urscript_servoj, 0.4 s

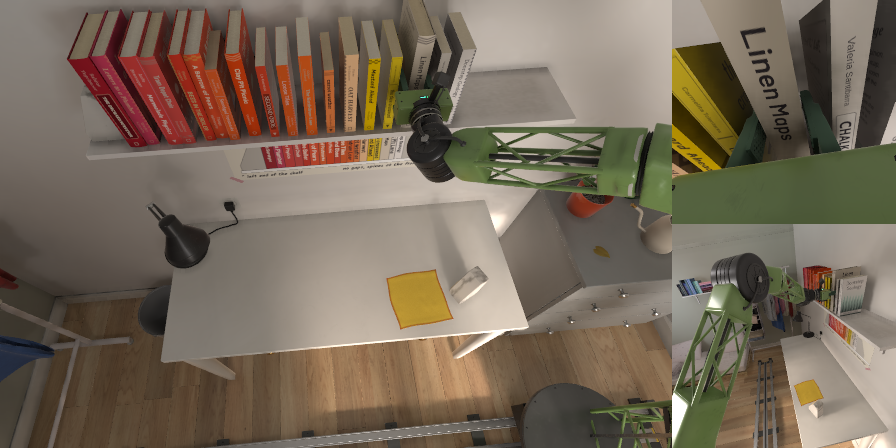R joints 15 41 77 -109 57 -57, 1035 -463 1542, 38 -93 0, -93 -38 0, 41. Torso joints 845. Base. Camera 982 265 2093, 16 -47 -87, -96 -29 -2
servoj([0.2645, 0.7153, 1.3395, -1.9077, 1.0035, -0.9877])
rq_move(155)
set_torso([0.845])
set_base([0.000, 0.000, 0.0000])

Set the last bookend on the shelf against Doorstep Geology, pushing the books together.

servoj([0.2225, 0.6752, 1.4202, -1.9030, 1.0514, -0.9581])
set_base([0.000, 0.000, -0.0001])
